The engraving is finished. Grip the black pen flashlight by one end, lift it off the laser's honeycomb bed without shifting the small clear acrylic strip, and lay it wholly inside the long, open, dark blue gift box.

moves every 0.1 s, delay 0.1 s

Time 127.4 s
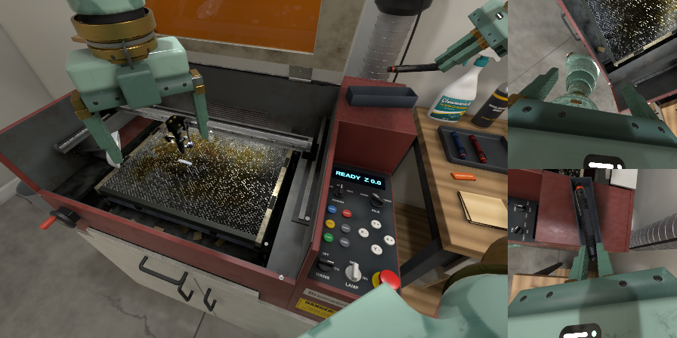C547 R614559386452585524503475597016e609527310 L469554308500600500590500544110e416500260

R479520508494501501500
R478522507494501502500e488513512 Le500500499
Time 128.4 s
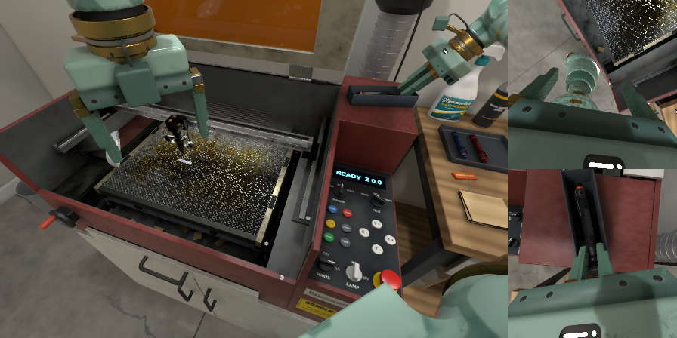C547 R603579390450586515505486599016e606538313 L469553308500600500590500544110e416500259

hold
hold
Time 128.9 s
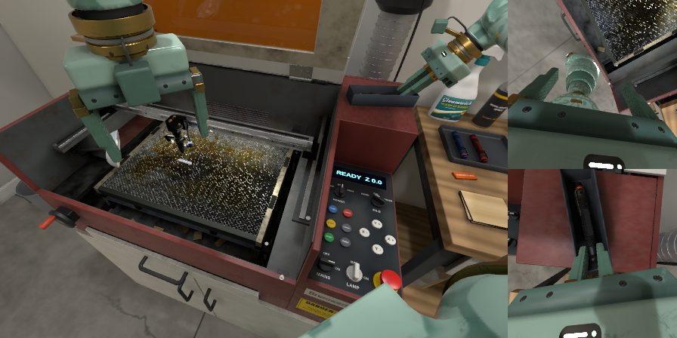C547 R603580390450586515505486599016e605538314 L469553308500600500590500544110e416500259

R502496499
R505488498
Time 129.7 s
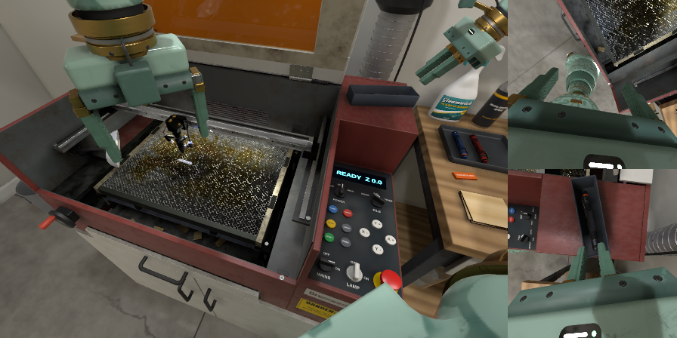C547 R608564384451586515506486599020e610532309 L469553308500600500590500544110e416500259

R501473480499499500540
R500479485499499501514
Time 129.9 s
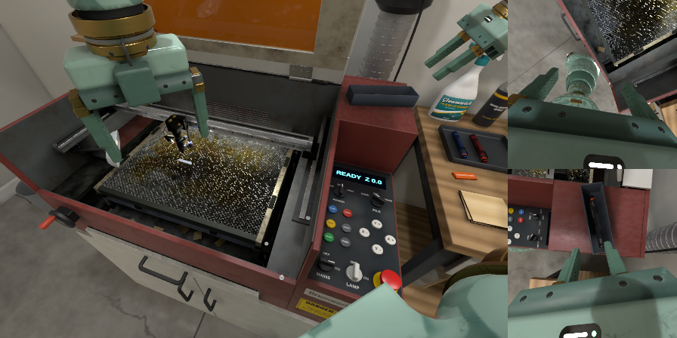C547 R608557380451586515506486599065e613532306 L469553308500600500590500544110e416500259

R499486490
R500494494500500500500
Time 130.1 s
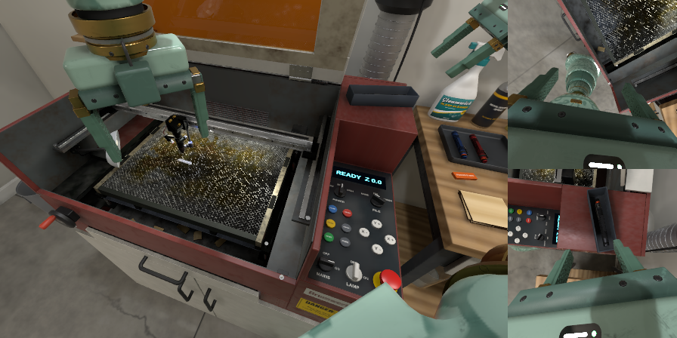C547 R609553377450585515505486599070e615531304 L469553308500600500590500544110e416500259

R500498498
hold
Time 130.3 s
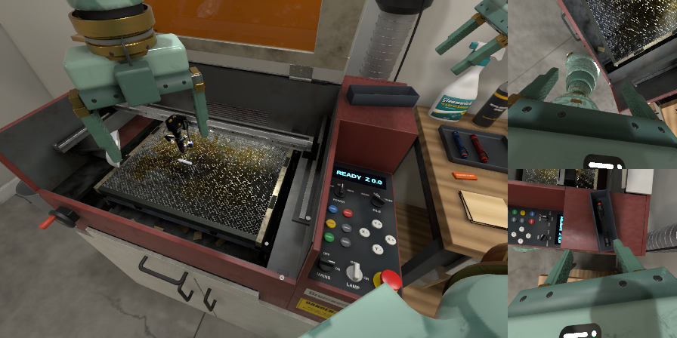C547 R609552376451586515506486599070e615532304 L469553308500600500590500544110e416500259

hold
hold
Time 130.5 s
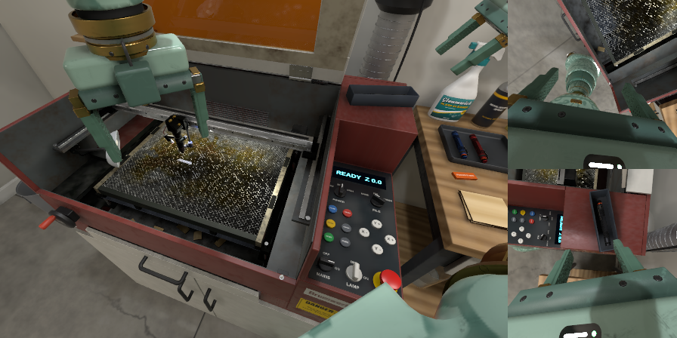C547 R608552376450586515506486599070e615531304 L469553308500600500590500544110e416500259

hold
hold
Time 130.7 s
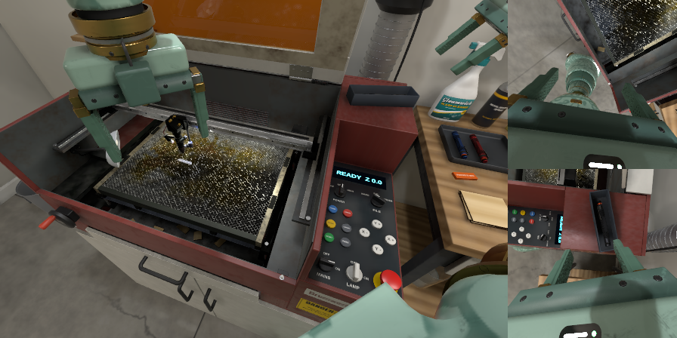C547 R608552376450586515505486599070e615531304 L469553308500600500590500544110e416500259

hold
hold
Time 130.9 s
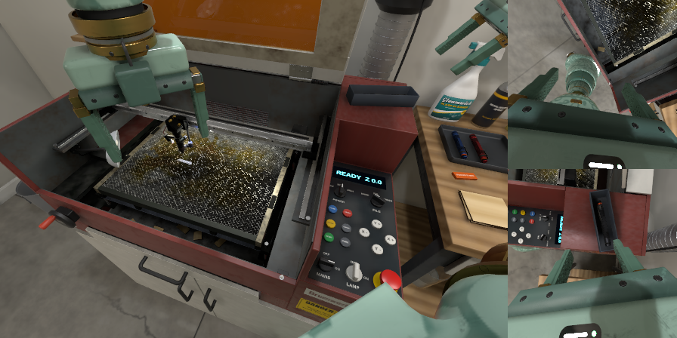C547 R608552376450586515505486599070e615531304 L469553308500600500590500544110e416500259

hold
hold
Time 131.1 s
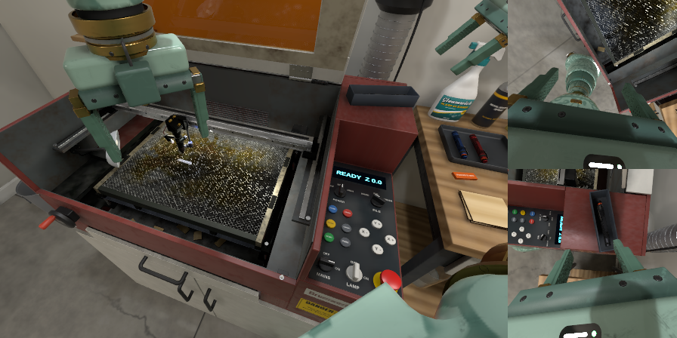C547 R608552376450586515505486599070e615531304 L469553308500600500590500544110e416500259

hold
hold
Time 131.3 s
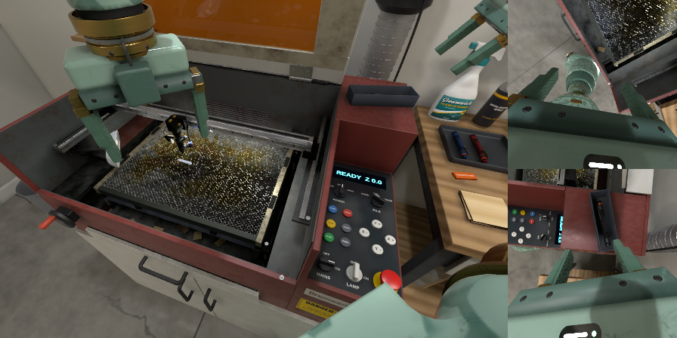C547 R608552376450586515505486599070e615531304 L469553308500600500590500544110e416500259

done
